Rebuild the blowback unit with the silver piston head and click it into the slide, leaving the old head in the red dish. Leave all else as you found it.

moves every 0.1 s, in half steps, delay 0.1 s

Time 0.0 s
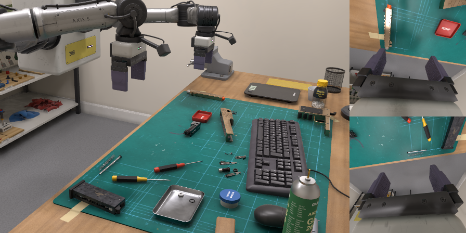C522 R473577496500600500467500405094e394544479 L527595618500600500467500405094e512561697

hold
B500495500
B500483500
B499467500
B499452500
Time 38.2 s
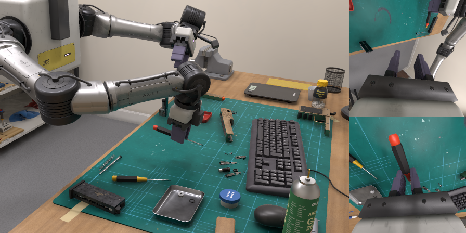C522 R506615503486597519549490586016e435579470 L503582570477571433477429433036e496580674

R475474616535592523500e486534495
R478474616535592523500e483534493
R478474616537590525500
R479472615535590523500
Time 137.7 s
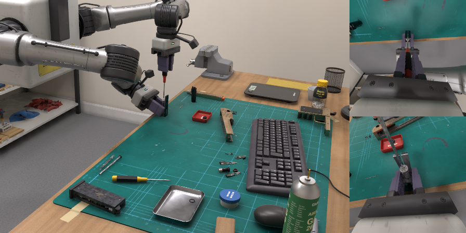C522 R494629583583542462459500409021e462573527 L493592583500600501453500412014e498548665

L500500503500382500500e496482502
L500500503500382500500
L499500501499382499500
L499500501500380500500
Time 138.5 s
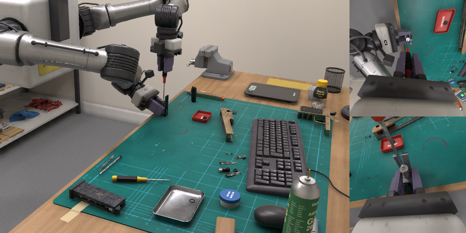C522 R494629583583542462459500409021e462573527 L493592584500600500583500444014e497543665

hold
hold
L500506500500548500500
L500506500500594500500
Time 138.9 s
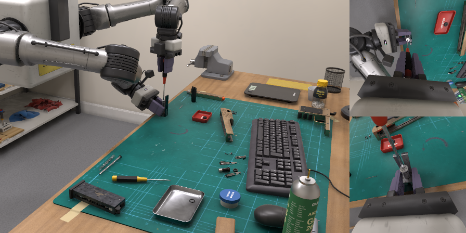C522 R494629583583542462459500409021e462573527 L493593584500600500582500443014e497543665

L501506499500618500500e503512500
L501506499500620500500
L500506497500622500500
L499504499500622500500
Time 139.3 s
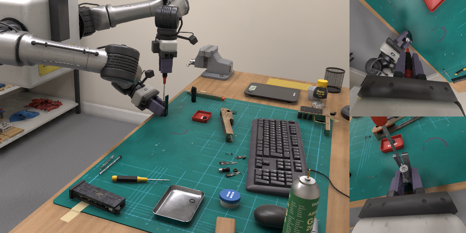C522 R494629583583542462459500409021e462573527 L493593584500600500516500401014e497546665

L499504499500622500500
L499504499499620501500e503514500
L499504499500620503500
L499504499501620501500
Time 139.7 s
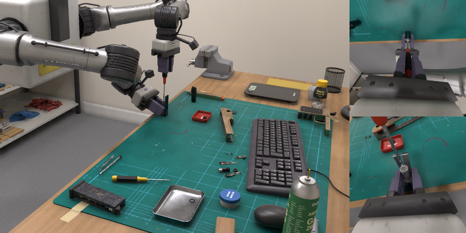C522 R494629583583542462459500409021e462573527 L493593583500600500437500422014e498549665

L497504500501622501500
L497504500500622500500e501512499
L497504500500622500500
L499504501501620501500
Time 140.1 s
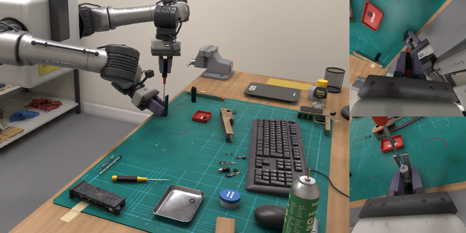C522 R494629583583542462459500409021e462573528 L492593583500600500400500495014e499552664

L499504501501620501500
L499504501501622501500e501510501
L497504503501622501500
L497504503501622501500
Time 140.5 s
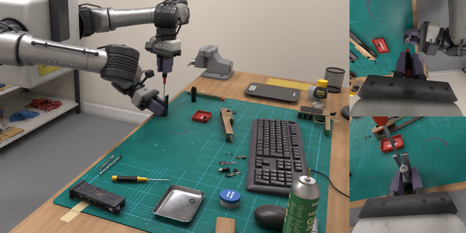C522 R494629583583542462459500409021e462573527 L492593583500600500429500571014e499554664

L497504503500620500500
L499504501500620500500e501514501
L500504503501620501500
L500504503501622501500
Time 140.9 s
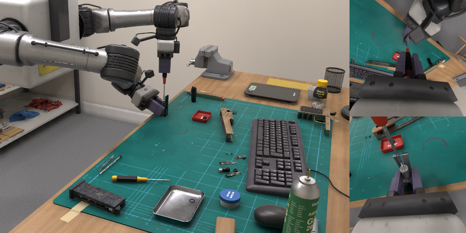C522 R494629583583542462459500409021e462573527 L492593584500600500505500600014e499557664

L500504503501622501500e500508500
Re500496503 L500504503501622501500
L500504503501620501500
L499504501500612500500
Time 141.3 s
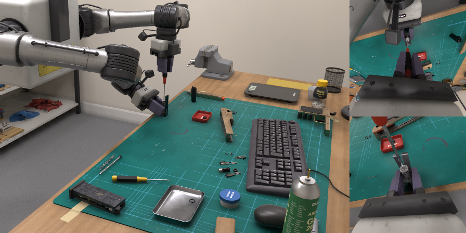C522 R494629583583542462459500409021e462573528 L492593584500600500578500563014e499558664

L500498500500574500500
L500492500501532501500
L500492500
hold
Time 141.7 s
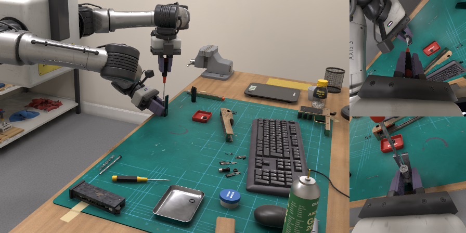C522 R493629583583542462459500409021e462572528 L492592584500600501597500525014e499559664

hold
hold
L500500500500454500500
L499500499499406499500
L499500499499382499500
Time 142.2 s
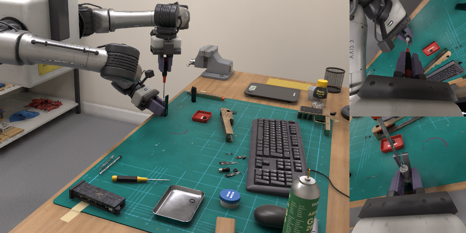C522 R494629583583542462459500409021e462572528 L492592584500600501594500534014e499559664

L499500499500382500500e499488501
L500500500500382500500
L500500500500382500500
L499498499500382500500e499484499
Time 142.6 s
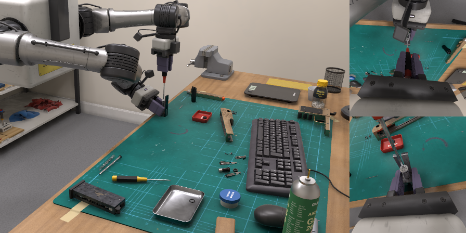C522 R494629583583542462459500409021e462572528 L492592584500600500538500593014e499557664

L500500497500382500500
L501500499501382499500
L501500499500382500500
L501498499500382500500e497482500
